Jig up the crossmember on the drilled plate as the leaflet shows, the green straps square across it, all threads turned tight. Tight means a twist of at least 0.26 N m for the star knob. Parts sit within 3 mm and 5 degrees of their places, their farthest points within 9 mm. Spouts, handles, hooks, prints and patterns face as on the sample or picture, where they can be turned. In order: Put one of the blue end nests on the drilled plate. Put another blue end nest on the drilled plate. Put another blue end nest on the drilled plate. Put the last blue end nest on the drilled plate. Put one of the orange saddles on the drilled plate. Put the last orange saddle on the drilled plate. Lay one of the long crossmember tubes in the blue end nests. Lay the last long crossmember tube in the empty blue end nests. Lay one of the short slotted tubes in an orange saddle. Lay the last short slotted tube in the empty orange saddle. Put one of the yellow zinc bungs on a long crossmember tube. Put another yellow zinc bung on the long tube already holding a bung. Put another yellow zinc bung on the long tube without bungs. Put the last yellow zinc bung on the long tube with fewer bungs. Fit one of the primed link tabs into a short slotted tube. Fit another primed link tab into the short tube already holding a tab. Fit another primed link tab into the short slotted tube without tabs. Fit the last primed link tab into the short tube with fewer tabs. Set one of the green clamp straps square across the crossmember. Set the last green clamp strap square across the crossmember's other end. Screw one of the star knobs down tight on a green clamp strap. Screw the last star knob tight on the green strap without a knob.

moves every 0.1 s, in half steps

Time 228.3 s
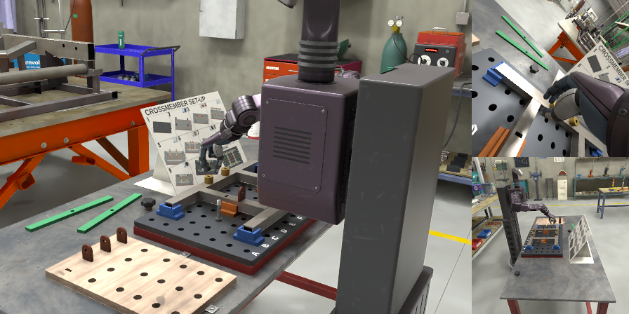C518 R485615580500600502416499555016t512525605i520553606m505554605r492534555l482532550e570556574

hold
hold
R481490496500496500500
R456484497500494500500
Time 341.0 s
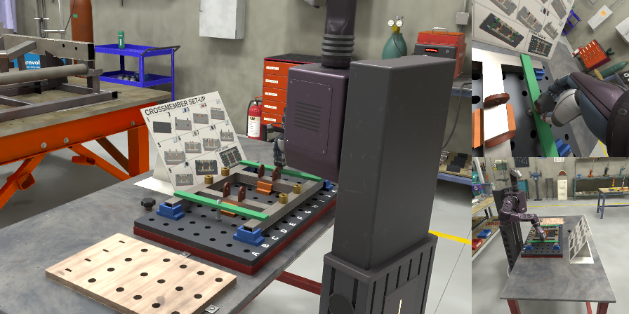C518 R537623628500600501483499598029t509518604i521559605m505559605r491536547l482535543e604556617

Rt516534486i497483495m499484494
hold
Rt510518495i498491498m500492497
Rt500499500i499500500m501500500
R496500498500498500500t500498500i500502500m501503500
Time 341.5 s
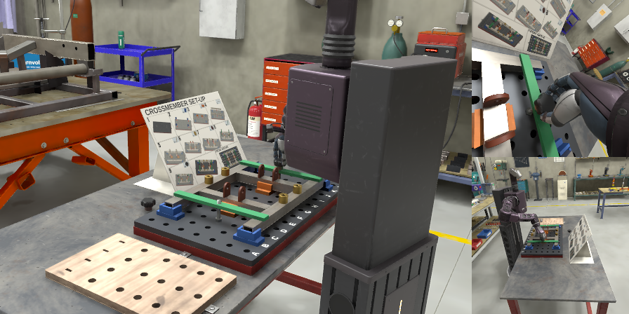C518 R537623628500600501483499599030t508517604i521560605m504559605r491536547l482535543e604556617

R496500498500494500500t500496500i500504500m501504500
R496500498500484500500t502490500i500510500m501511500r500500501l500500501
R498498497500468500500t504490500m500512500r501497503l501498504
R499498498500444500500t504495500i499505500m500508500r500498505l500499503
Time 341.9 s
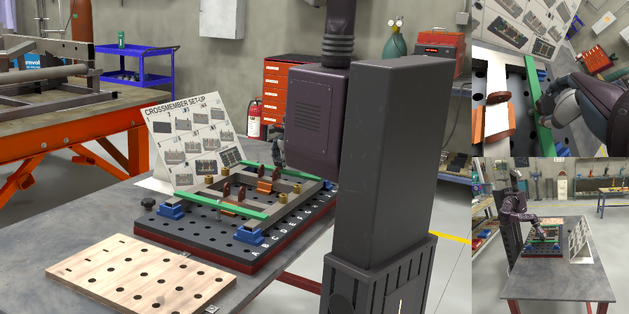C518 R536623627500600501472499596048t510509604i521569605m505569605r491535548l482535544e606556616

R501500497499418498500t503500500i499500500m500501500r500499503l501498504
R501500497499402498500m500498500r500500502l500500503
R501500497500398500500t501502500r500501503l500500501e554486473
R499498498498402501500l500500501
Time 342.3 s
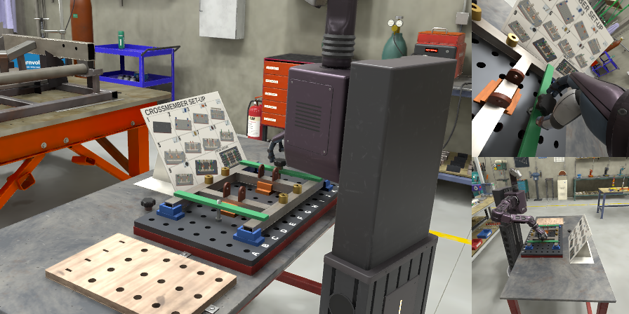C518 R537623627501600501422501563048t512509604i520569605m505570605r492534552l482534548e617554611

R497498499498412501500m500499500r500501503l500500501
R497498499499420503500r500500502
R498498501501430502500
R497498499501444502500r500499501l501500501
